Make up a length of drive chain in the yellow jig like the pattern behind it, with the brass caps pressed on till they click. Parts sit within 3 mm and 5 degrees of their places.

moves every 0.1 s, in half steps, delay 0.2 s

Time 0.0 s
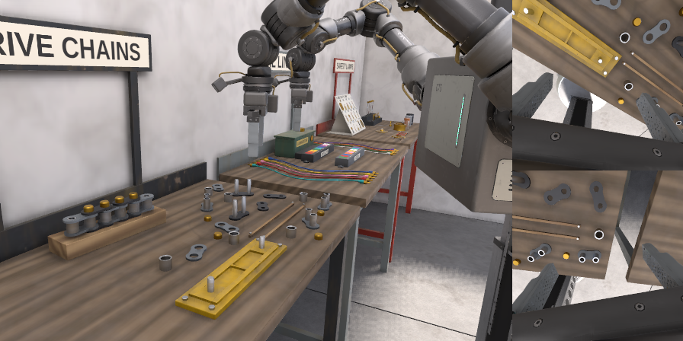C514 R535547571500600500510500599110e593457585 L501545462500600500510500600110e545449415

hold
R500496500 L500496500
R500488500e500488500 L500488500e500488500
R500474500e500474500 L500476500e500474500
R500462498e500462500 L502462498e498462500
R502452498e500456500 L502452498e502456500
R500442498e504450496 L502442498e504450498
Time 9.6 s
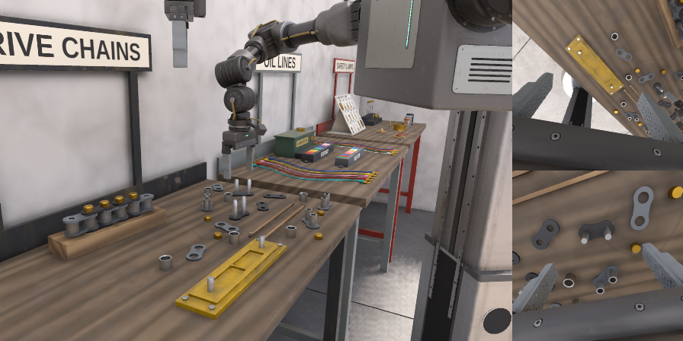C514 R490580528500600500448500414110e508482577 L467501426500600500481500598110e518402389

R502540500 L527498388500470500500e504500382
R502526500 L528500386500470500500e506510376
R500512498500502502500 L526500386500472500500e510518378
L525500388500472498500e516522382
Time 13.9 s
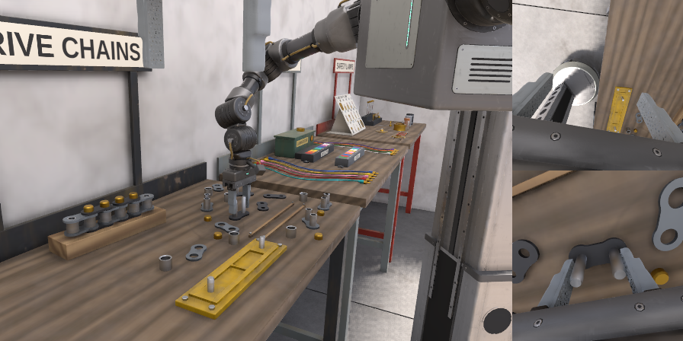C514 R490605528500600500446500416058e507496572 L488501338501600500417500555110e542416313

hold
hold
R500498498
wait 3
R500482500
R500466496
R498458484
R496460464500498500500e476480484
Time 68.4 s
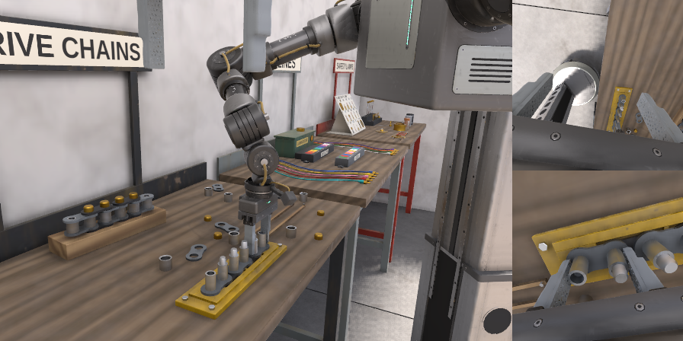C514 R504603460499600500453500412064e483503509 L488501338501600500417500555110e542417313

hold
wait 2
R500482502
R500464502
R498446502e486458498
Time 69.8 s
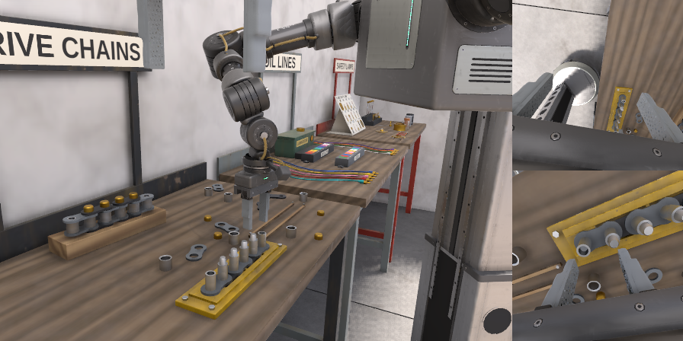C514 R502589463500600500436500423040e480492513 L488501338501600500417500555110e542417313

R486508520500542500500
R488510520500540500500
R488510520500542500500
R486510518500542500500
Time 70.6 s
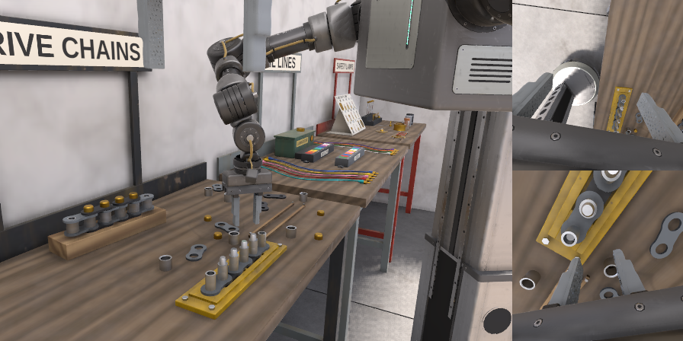C514 R496593471500600500404500471040e482496523 L488501338501600500417500555110e542417313

R488512518500542500500e506508520
R488512518500542500500
R488512518500542500500
R488512518500540500500
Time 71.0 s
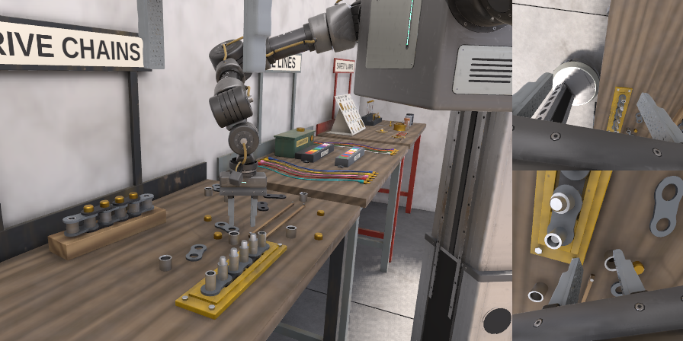C514 R494595474500600500400500500040e483498527 L488501338501600500417500555110e543417313

R488512518500540500500
R488512518500538500500
R490510514500534500500
R492508512500528500500
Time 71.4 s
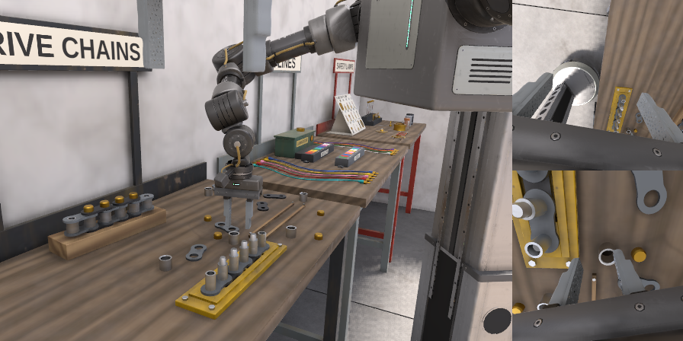C514 R491598478500600500404500528040e485500531 L488501338501600500417500555110e543417313

R492506510500524500500
R494506508500516500500
R496504508500508500500
R498502504500504500500
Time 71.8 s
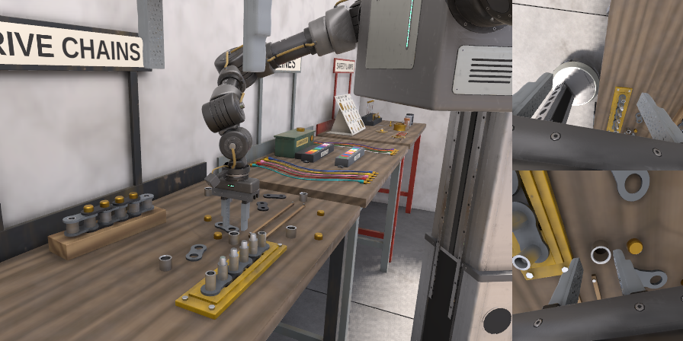C514 R489599480500600500410500544040e486501534 L488501338501600500417500555110e543417313

R498500502
hold
hold
R500514500
R500528502500498502500
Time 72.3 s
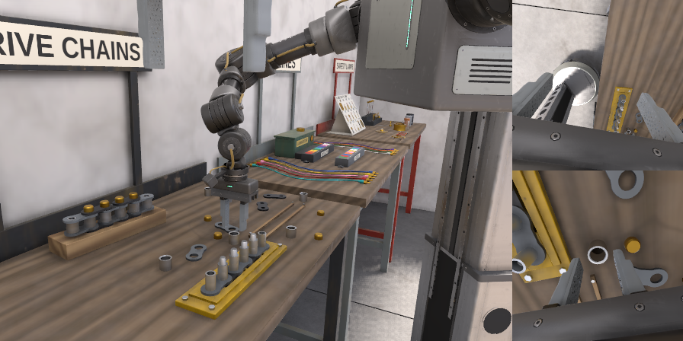C514 R489600480500600500411500546040e487502534 L488501338501600500417500555110e543417313

R500540502
R500538500e506518492
R500530500
R500520500
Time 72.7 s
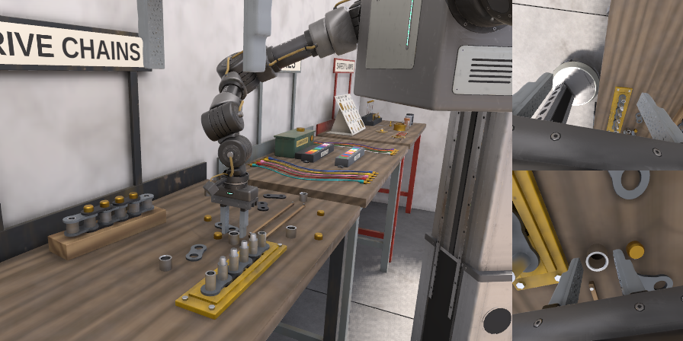C514 R489606481500600500411500545040e488505533 L488501338501600500417500555110e543417313

hold
R500504500
hold
R500500500500500500460
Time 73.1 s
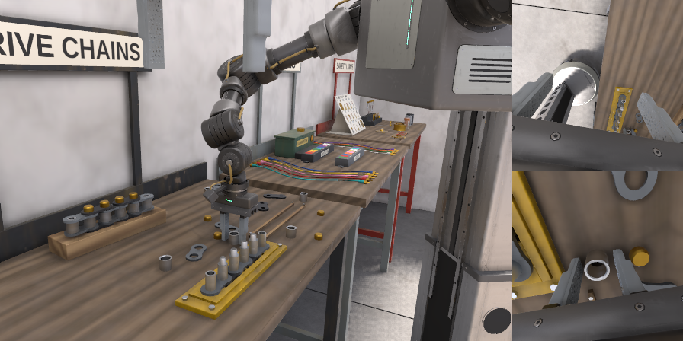C514 R489609481500600500411500545040e489507533 L488501338501600500417500555110e542417313

hold
hold
hold
hold
hold
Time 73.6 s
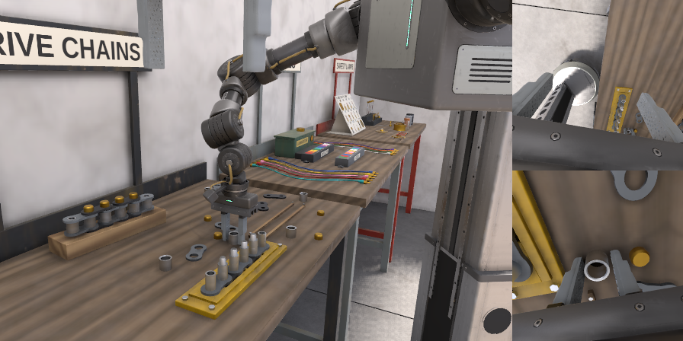C514 R489609481500600500411500545027e489507532 L488501338501600500417500555110e542417313

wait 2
R500482500
R498466496
R492456480
R487460460
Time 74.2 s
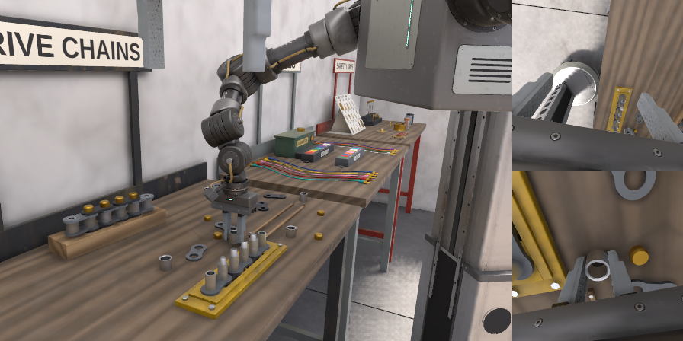C514 R489606480499600500411499545027e488505533 L488501338501600500417500555110e542417313

R475466430
R467476408
R459478393e481486394
R457480389e485482390
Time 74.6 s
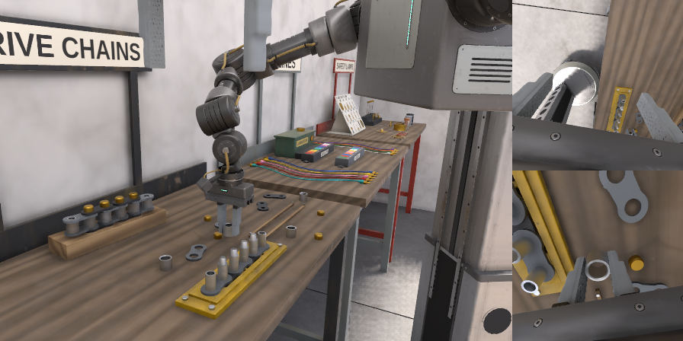C514 R484599468500600500411500545027e484502522 L488501338501600500417500555110e542417313

R459478389
R461478389
R469476388
R481478388
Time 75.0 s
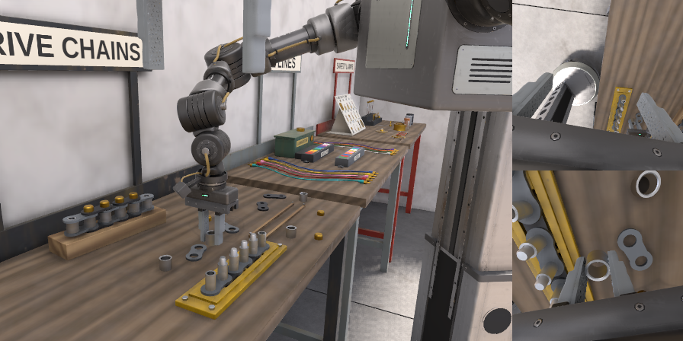C514 R476595446500600500411500545027e483499500 L488501338501600500417500555110e542417313

R505482394
R527484404500502500500
R537494424
R535500442
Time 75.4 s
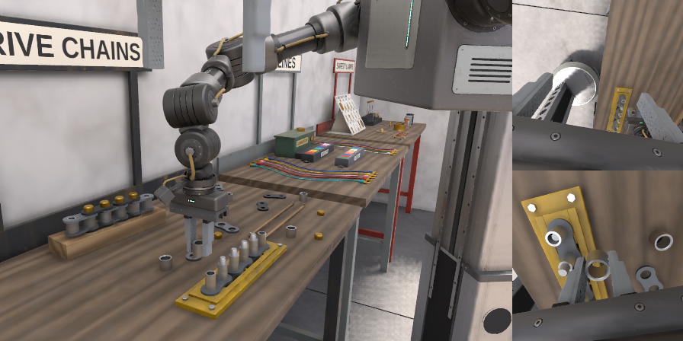C514 R476591425500600500411500545027e487498478 L488501338501600500417500555110e542417313

R524510464
R512514480
R504512492
hold
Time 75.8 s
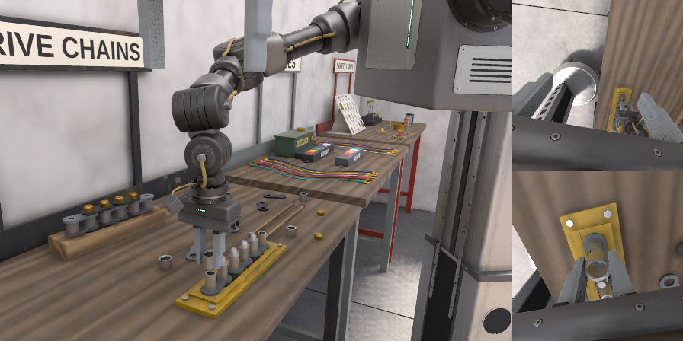C514 R481593416500600501411500546027e491499470 L488501338501600500417500555110e542417313

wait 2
R500500502
R500506502e500496500
R500510500
R500510500
